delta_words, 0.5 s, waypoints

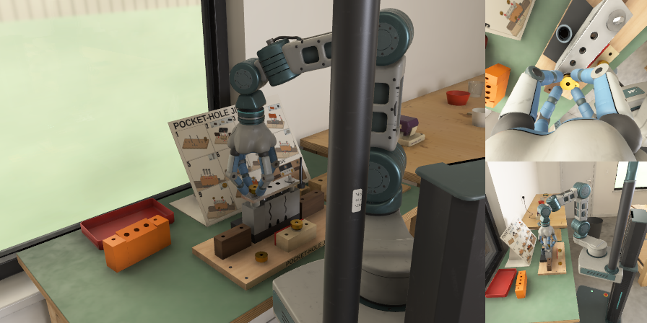R 8 463 995, 0 100 1, 52 1 -85, 29, tips 0 -20 158, 25 0 157, 0 27 156, -23 0 158. Base. Camera 609, -1 37 93, 100 4 0

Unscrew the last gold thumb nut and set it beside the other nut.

R near 1 cw 62 open 8t500492499i504500501m500501501r496500500 B500500500
